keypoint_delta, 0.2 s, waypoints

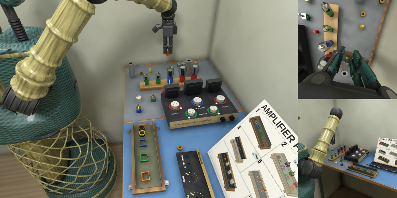R 83 500 1024, 0 100 0, 9 0 100, 25. Base. Camera 685, -3 64 76, 100 5 0

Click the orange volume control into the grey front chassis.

R491460471500500523496500473 B500500500
